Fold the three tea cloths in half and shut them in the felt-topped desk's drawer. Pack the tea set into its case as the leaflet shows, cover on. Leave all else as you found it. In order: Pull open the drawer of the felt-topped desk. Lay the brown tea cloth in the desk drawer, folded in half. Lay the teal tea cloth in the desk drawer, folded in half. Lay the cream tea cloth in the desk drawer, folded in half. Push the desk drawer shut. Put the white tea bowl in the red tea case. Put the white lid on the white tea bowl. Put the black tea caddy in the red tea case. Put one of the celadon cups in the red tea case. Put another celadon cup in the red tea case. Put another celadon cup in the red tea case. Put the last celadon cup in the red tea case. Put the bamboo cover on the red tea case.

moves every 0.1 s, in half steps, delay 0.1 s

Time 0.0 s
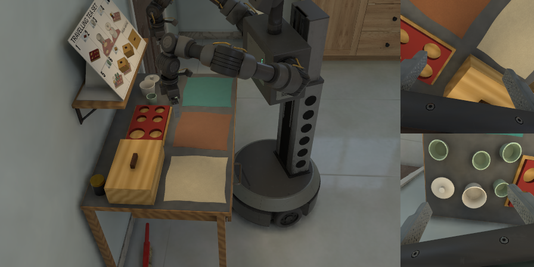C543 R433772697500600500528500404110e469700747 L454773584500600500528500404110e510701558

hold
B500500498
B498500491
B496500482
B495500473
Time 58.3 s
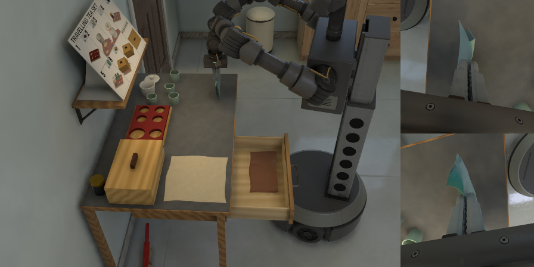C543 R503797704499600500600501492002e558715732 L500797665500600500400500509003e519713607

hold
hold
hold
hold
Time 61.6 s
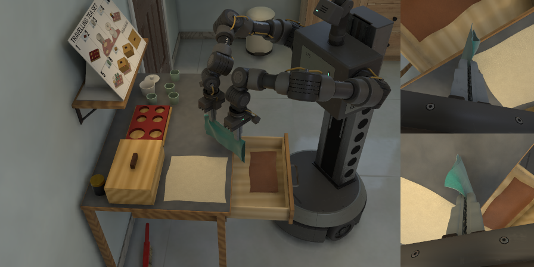C543 R494797590500600500577500564002e514715648 L520797560500600500424500435003e574713532

hold
R506500499500504500500 L501500497500504500500
R512500497500510500500e504494498 L500500491500510500500
R522502491500518500500e507490497 L499502485500518500500
R532504489500524500500e506492495 L500504478500524500500
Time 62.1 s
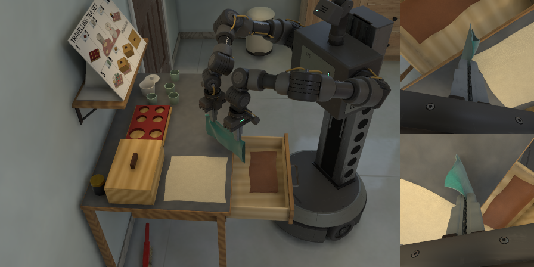C543 R495797590500600500579500561002e514714648 L520797559500600500421500439003e574713532

R544504485500532500500e504500494 L500504473500532500500
R549504483500536500500e505498493 L500504469500538500500
R551506482500540500500e509496487 L500504467500540500500
R551506482500540500500e509496487 L501504464500540500500
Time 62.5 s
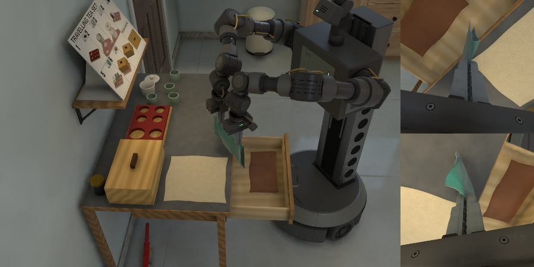C543 R504798587500600500591500542002e516714647 L520798553500600500409500458003e575712530

R551506482500540500500e506502486 L499504465501540502500
R551506482499540498500e508500485 L500506467501540502500
R549506483499540498500e512496483 L500506467498538501500
R549508481499538498500e511500481 L500508469498538501500
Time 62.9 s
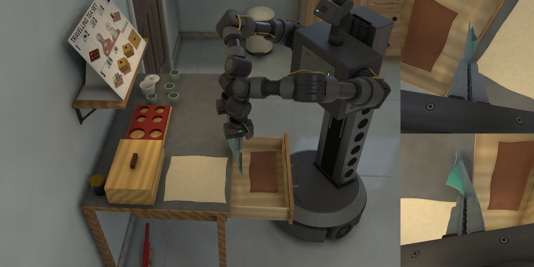C543 R515800583500600500599500512002e518713643 L519800546500600500401500488003e577711527

R544514485500532500500 L498514472500534500500
R534524488500526500500 L500524478500526500500
R522536494500518500500 L499538485500516500500
R512546497500510500500 L500546491500510500500
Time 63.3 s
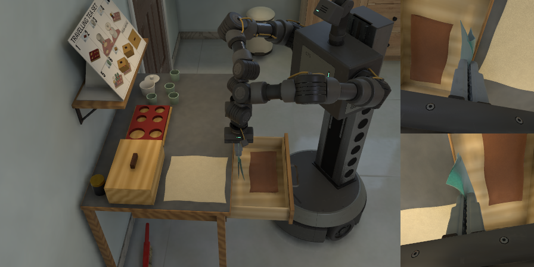C543 R522804580500600500600500493002e518716640 L519804541500600500400500507003e577713526

R504554500 L499554498
R500558500 L500556500
R500560500 L500560500
R500560500 L500558500
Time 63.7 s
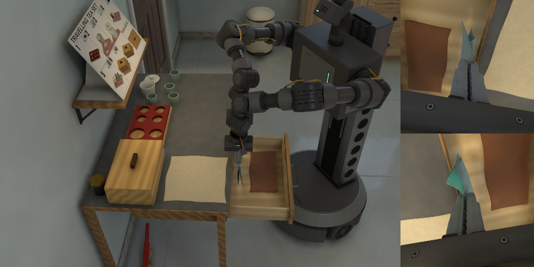C543 R523814580500600500600500491002e517722638 L519814541500600500400500509003e575719524

R503558501 L502558499
R503554501 L504554500e491546486
R509548500 L508548498
R513542498 L513542498
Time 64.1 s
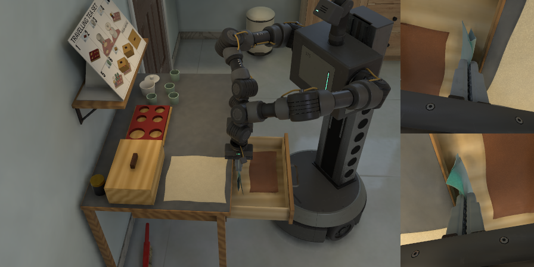C543 R523826580500600500600500491002e515732636 L520826541500600500400500509003e573729522

R517534498 L517534498
R522528500 L521528499
R526522499 L526522499
R528522498 L528520498
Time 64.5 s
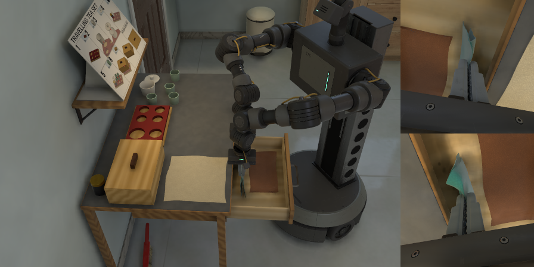C543 R527832580500600500600500491002e515735634 L523832540500600500400500509003e573732519

R528520498 L530520497
R530518497 L530520497
R530518499 L530518497
R529520500 L528518498
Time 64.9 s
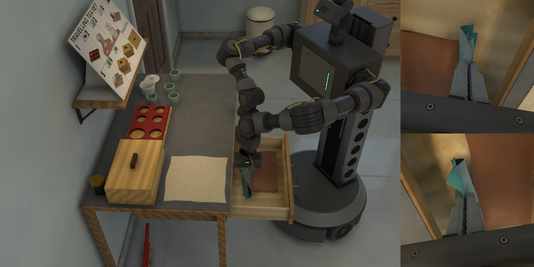C543 R533836579500600500600500491002e516739632 L529836540500600500400500509003e576734515

R528520498 L528520498
R528520498 L528522498
R528522498 L528522498
R526524499 L526522499
